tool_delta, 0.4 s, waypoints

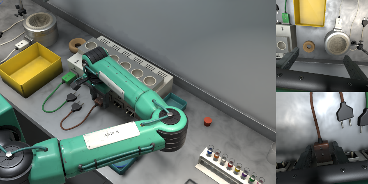R -125 1014 857, 1 100 -1, -76 1 65, 51. L -370 750 1168, 0 100 0, -70 0 71, 110. Camera 1869, 1 75 67, 100 -2 0

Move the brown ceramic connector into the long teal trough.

R501500500500500500460 L500500500500500500500
